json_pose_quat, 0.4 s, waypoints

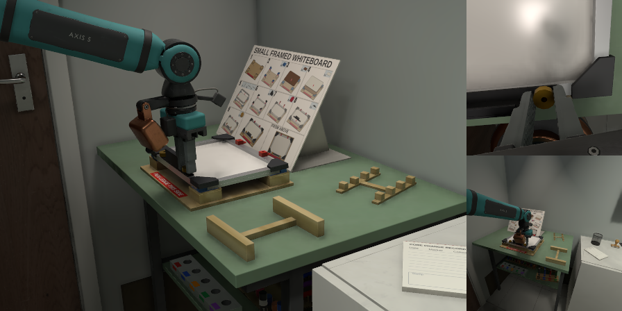R 581 -124 868, 2 0 -100, 3 -100 0, 22. Base. Camera 58 -1116 1258, 52 80 -32, 83 -56 -5
{"arm": {"position": [0.581, -0.124, 0.868], "rotation": [0.002, 1.000, 0.016, 0.011], "gripper": 0.022}, "base": [0.000, 0.000, 0.000]}

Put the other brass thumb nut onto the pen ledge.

{"arm": {"rotation": [0.002, 0.987, 0.159, 0.011], "gripper": 0.037}}
